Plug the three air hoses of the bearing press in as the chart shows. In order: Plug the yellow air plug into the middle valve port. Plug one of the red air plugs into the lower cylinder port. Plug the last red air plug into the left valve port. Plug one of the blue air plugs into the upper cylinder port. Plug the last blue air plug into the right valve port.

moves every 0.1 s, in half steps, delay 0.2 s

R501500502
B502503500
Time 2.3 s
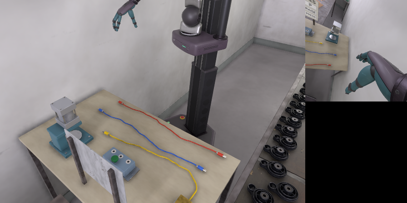C537 R461604562500600500411500455096t515488623i521606624m504606625r487607622l472604602e559513601

B508510500
B517520500
B525530500
B531539501
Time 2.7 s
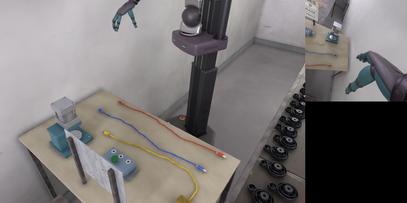C537 R460604560500600500411500455096t515488623i521606624m504606625r487607622l472604602e558513599

B535544501
B538547500
B539548500
R500498503 B538546501
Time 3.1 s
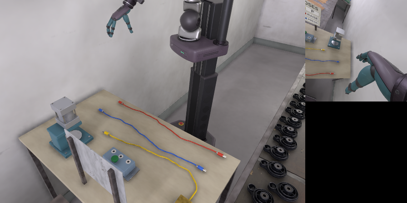C537 R455604536500600500411500455096t515488623i521606624m504606625r487607622l472604602e554513579

B535542501
B530537500
B524530500
B517521500
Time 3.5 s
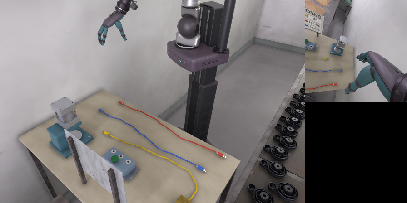C537 R450605513500600500411500455096t515488623i521606624m504606625r487607622l472604602e548513553

B509511500
hold
hold
hold
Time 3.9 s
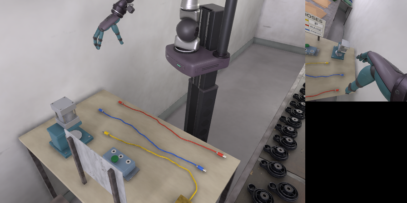C537 R447604501500600500411500455096t515488623i521606624m504606625r487607622l472604602e546513541

hold
hold
hold
hold
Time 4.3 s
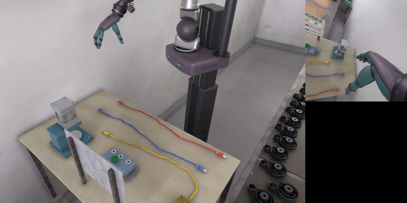C537 R448604502500600500411500455096t515488623i521606624m504606625r487607622l472604602e546513541

hold
R501502502
R501514502e500514500
R501530502e500532500
R501548502e499546498
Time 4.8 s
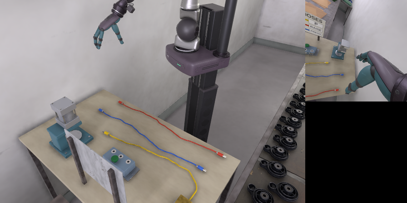C537 R448604501500600500411500455096t515488623i521606624m504606625r487607622l472604602e546513541

R500560503e495550494
R500558503e496550495
R501554502e497550497
R501548502e500550500
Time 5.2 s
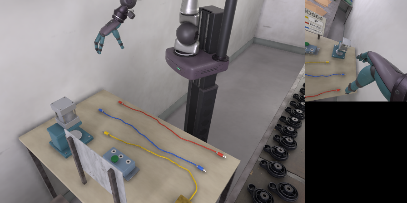C537 R448612501500600500411500455096t515488623i521606624m504606625r487607622l472604602e545520540

R501548504e500550500
R501548502e501550502
R501550502e500550500
R501544502e501550502
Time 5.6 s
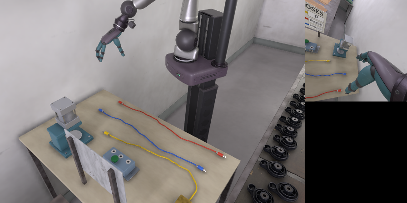C537 R448621501500600500411500455096t515488623i521606624m504606625r487607622l472604602e545529540

R500534503e506548508
hold
hold
hold
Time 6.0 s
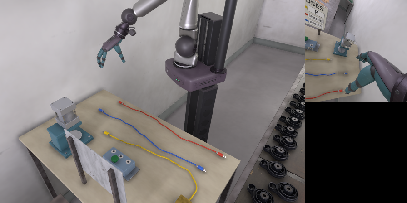C537 R448629501500600500411500455096t515488623i521606624m504606625r487607622l472604602e545538540

hold
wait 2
Rr500498500
Ri501500500m501500500r500475500l501490505
Ri502500500m502500500r501445484l504460505
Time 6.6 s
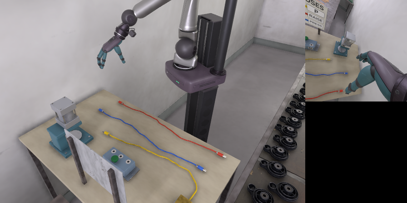C537 R448631501500600500411500455096t515488623i521606624m504606625r487607622l472604602e546539541

Rr502440459l507437484
Ri502500500r503460446l506447458
Rr501486460l503474456
Rr501498482l501496471
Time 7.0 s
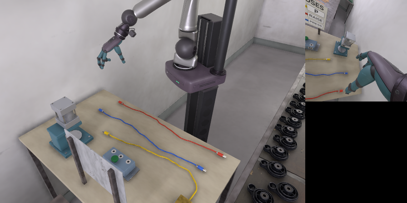C537 R448631501500600500411500455096t515488623i523605624m506606625r489546595l477552600e546539541

hold
R500502500501500502500t500506501i500491501m500493500r500500498l500500495
R490512495505500506500t500512501i500485501m500488500r500500499
R481526487512500511500t500513501i500486501m500488500
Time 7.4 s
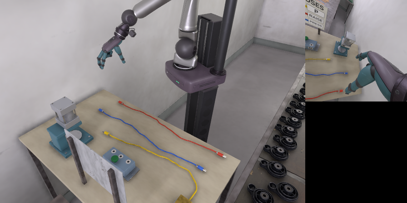C537 R448631501500600500411500455096t515488623i524605624m506606625r490540567l479539562e546539541

R466546479521500519500t500513500i500489500m500488500
R456562469528498524500t500512500i500489500m500488500
R448580455528492526500t500513500i500489500m500488500
R446592443526486528500t500513500i500489500m501488500
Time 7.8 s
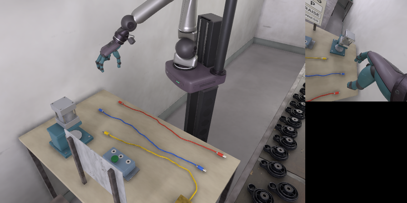C537 R443636499492599509411497455071t515503624i524588626m506591625r490540566l478539560e542539536

R450600435521478524500t500511500i500488500m501488500
R457604431513474518500t500510500i500495500m500488500
R469610432505468509500t500508500i500494500m500495500
R478612434498466501500t500502500m500495500
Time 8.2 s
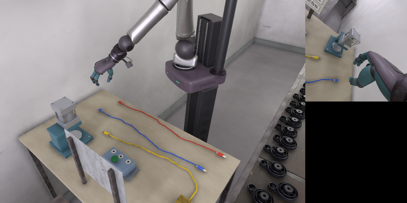C537 R433652489476594523417492446042t515518624i524573626m507576625r490540566l478539560e532544513

R488614437494464492500t500503500
R497614437491464484500t501513497i499492498m500491498r500500499l501501499
R508612441489466478500t500501500i500499500m500499500r500501500l501500500
R514608446488468473500t500499500i500501500
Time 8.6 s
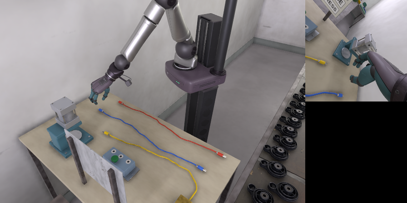C537 R429673476472594518430492429031t515523624i524570626m507570625r490540566l478539560e513553504

R519600452488470471500r500500501
R517586459488474471500
R514564470489480475500
R507542481491486484500
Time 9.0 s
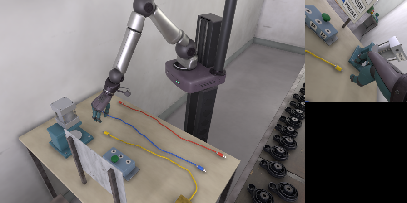C537 R432693466486599508444499417029t515525624i524569625m507569625r490540566l479539560e490564512

R504522489
R502508496
R502500499499500498500
hold
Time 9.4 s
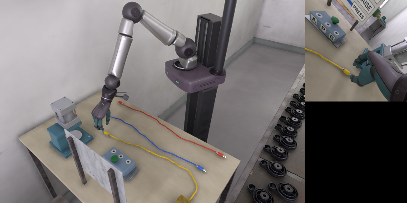C537 R434701462495600503451500413029t515525624i524569625m507569625r490540566l479539560e475575526

R500498503
hold
hold
hold
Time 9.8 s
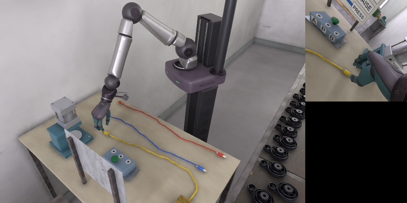C537 R434701462496600503451500413029t515525624i524569625m507569625r490540566l479539560e474576527

R503498503
hold
hold
R503498503
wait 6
R509514498500502500500
R516532494500506500500e509506437
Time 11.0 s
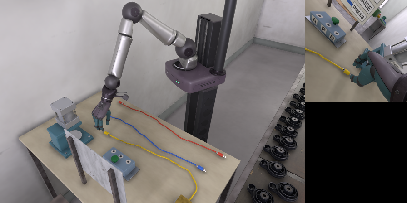C537 R434701462496600503451500413029t515525624i524569625m507569625r490540566l479539560e475575527

R519546492500506500500e512514419
R516550491500506500500e508522423
R512548495e500528442
R506540500e496528461
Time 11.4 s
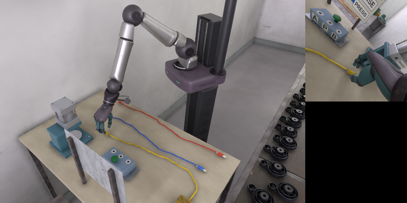C537 R436707461496600503448500414029t515525624i524569625m507569625r490540566l479539560e476576519

R501524502e496520480
R501510502e496510493
Re497504497
hold
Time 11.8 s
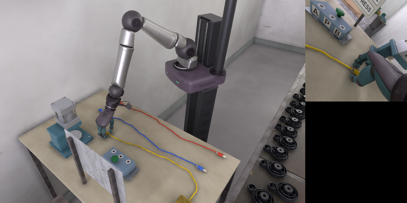C537 R437713460496600503447500415029t515525624i524569625m507569625r490540566l479539560e476581511

hold
R501502502t500504500i500496500m500495500
R500500500
Rt500504500i500496500m500495500
Rt500504500i500495500m500495500
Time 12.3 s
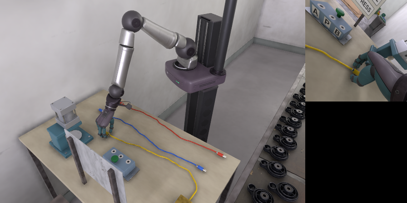C537 R437713460496600503447500415029t515525624i524568625m507569625r490540566l479539560e475581510

Ri500495500m500495500
Rt500503500i500495500m500495500
R503502503t500503500i500495500m500494500
Rt500499500i500494500m500494500
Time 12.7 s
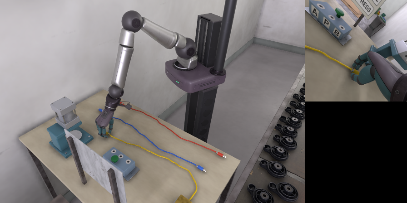C537 R437713460496600503447500415017t515530624i524564626m507561626r490540566l479539560e475581510

R503502503500500500500i500494500m500500499
Ri500494500
Ri500493500
Rt500502500i499497499m500499500
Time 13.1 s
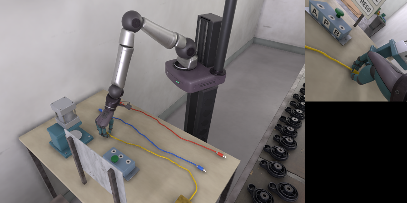C537 R437713460496600503447500415013t515529624i524558626m507557626r490540566l479539560e475581510

Rt500510498i498495498m499495499r500500498l500501499
Rt501518495i498493496m499491497r500500497l500500497
Rt502522492i498490495m499490495
R503498503r500500497l501500497
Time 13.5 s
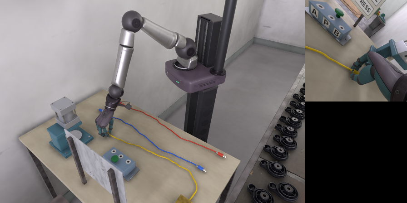C537 R437713460496600502447500415012t515530624i524555626m506558625r490540566l479539559e475581510

R503482503500508500500t502521493i498489496m499489496r500500497l501501497
R504460502500516500500
R509444495496526495500i497489496m500489495r500500497l500500498
R514438488492532491500r500500497l500500498
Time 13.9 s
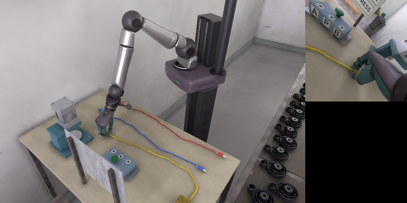C537 R437712460496600503446500416009t515532624i524555625m506557625r490540562l479539556e476580510

R522452479489534483500
R526466472485534479500
R531478468482536479500r500501498l500501498
R532482467481536477500
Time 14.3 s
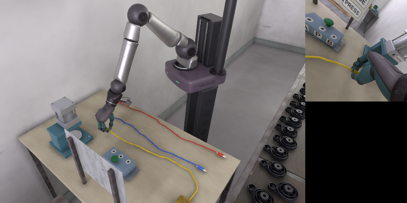C537 R439704458499600500434500425009t515531624i524554625m507556625r490540559l479540553e483572508

R535482467481534477500
R535484467479534476500i498490496r499501499l500501499
R534484469479534476500
R535484467481534477500
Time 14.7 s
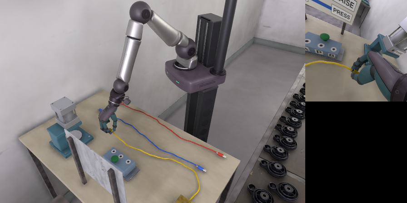C537 R445699451513598486418503443009t515531624i523554625m507556625r491541557l479541551e486570507

R534482469481536477500r500502499
R537484469479536478500
R535484470478536480500
R535484470477536483500
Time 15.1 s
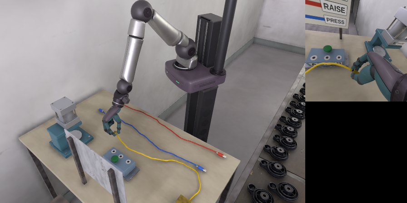C537 R451697445522594472409509459009t515531624i524554625m507556625r490541556l478541551e488569506

R533484474476536487500
R533486474474536491500
R532488478472536495500
R532488478472536498500
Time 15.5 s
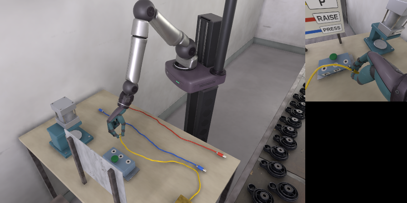C537 R458693438524584452403517481009t515531624i524554625m507556625r490543556l478541551e490567504

R531490481470536502500
R528490484470534507500
R525492486471534512500
R522492489472532516500
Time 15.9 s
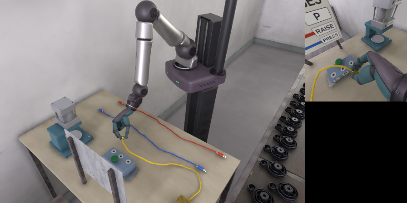C537 R463691433512574434401517501009t515531624i524554625m507556625r490543556l478541551e493568499

R521494490472532519500t503522492i498491496m498489494
R519496492471530522500
R516496494472530526500
R515496495474528528500
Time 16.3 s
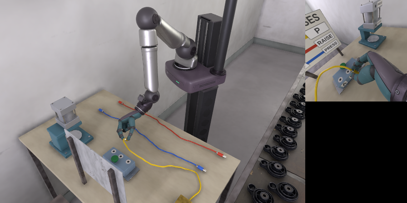C537 R466689429492561421402510518009t515531624i524554625m507556625r490543556l478541551e494574491

R515496495474530528500
R515498495475530526500
R513498494474530528500
R512498495475530529500
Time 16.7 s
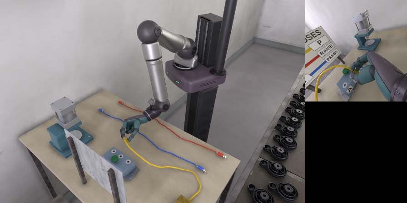C537 R468688428468544416406499535009t516531624i524554625m506556625r490543556l478541551e495585480

R508502491475530526500
R501506483474528525500
R487516466473528518500
R474526454472526511500
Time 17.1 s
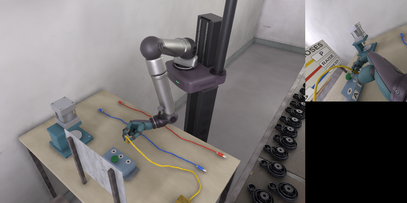C537 R469688426447524419415490552009t516531624i524554625m506556625r490543556l478541551e498598470

R467528452475522505500
R469524461483514501500
R482514479490508501500
Rt501522492i498491497m500490495
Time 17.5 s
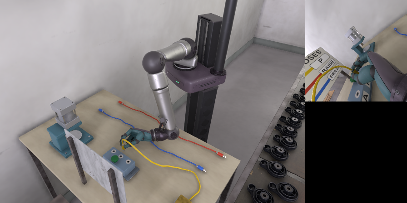C537 R465691419433506426426493567009t516531624i524554625m506556625r490543556l478541551e500612465

R500498500499500498500
hold
hold
hold
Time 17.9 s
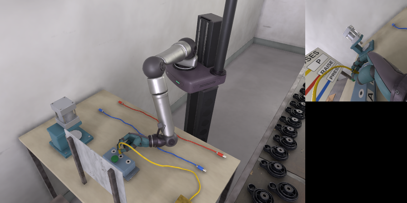C537 R462693416430503429428496570009t515531624i524554626m507556625r490543556l478541551e500616464

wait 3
R500502503496500498500
R498506504493500495500
R497510505492500494500
R497512505493500495500
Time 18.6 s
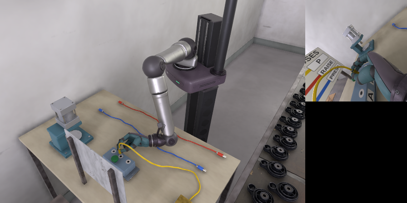C537 R462693416430504428428497570009t515531624i524554626m507557625r490543556l478541551e500616465

R498510504
R500510503
R501508502
R503508503
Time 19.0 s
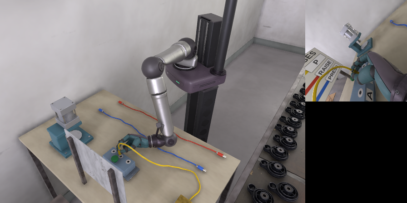C537 R462695416430503428428502570009t515531624i524554626m507557625r490543556l478541551e499617465

R503508503501500502500
R501510502
R501508502503500503500
R501504502
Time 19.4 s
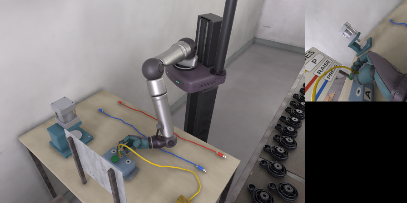C537 R462697416430503428428502570009t515531624i524554626m507556625r490543556l478541551e499619465

hold
hold
R503508503504500499500t502527490i497489496m498486493
R503514503507500499500t502528489i497488495m498485492
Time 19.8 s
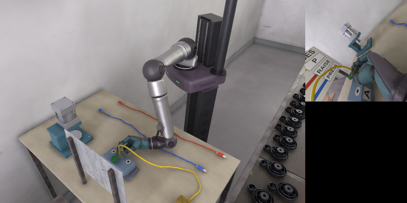C537 R462697416430502428428500570009t516532624i524555626m507557625r490543556l478541551e500620464

R504516502509500498500
R504514502510500497500t502528489i496484493m500485493
R504514502510500497500
R504514502
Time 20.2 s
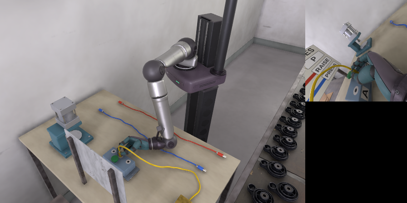C537 R462699416430505428428497570008t517532624i525555626m505557625r490543556l478541551e500621464

R503514503504498499500
R503512503
hold
R503506503502500499500
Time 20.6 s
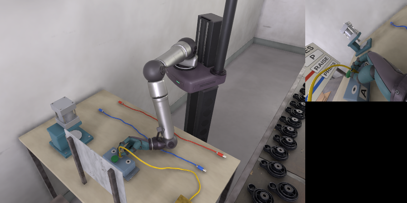C537 R462700416431508428428495569008t519532624i526555626m510557625r490543556l478541551e500621464

hold
Rt501533485i493482492m495483491
R504508502504500499500t503544476i492476488m495478487
R506510500508500501500t504544475i493474487m494477487
R507512499508498501500t503545474i497472486
R506514500507498499500m497477486
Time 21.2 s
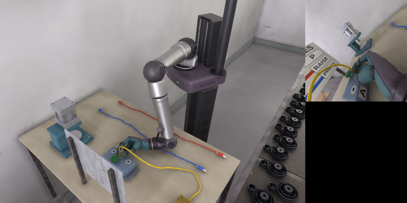C537 R462700416430508429428495569009t518532624i520556626m510556625r490543556l478541551e500621464

R504516499504498499500
R506518500
R504518499503498497500
hold
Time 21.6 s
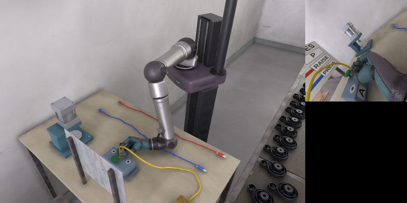C537 R462701416430509429428491569007t520534624i525556627m506557626r490543556l478541551e501622463

hold
R501508502t501541477i493474487m499478487
R500500503t500535482i493477489m499481489
R500494503t499531486i494479491m499483491
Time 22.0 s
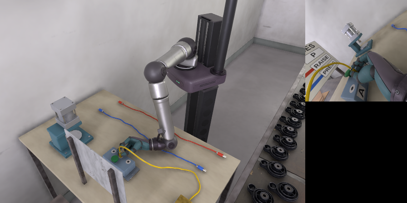C537 R462701416430509429428490569007t520534624i525557627m506556625r490543556l478541551e501622463

R501492502t499528488i495481492m500485492
Rm499484493
Rt498528489i493483494
Rt499527490m495486494
